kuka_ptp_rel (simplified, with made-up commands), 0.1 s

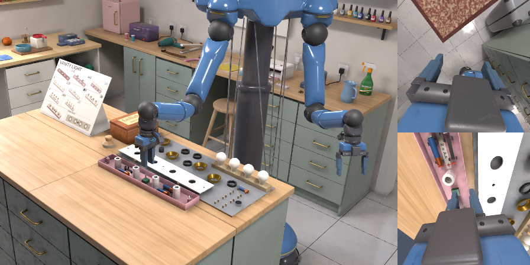R joints 36 32 79 0 -110 97, 510 -530 78, 0 0 -100, -73 68 0, 28. L joints 11 12 103 0 -101 -11, 546 304 59, 25 5 -97, 1 -100 -5, 94. Torso joints 732. Base. Camera 2180 -465 999, -90 7 -43, 6 100 4

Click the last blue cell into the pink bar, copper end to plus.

R: PTP_REL {A1 -3.02, A2 -1.30, A3 1.91, A4 0.16, A5 -0.66, A6 3.32}
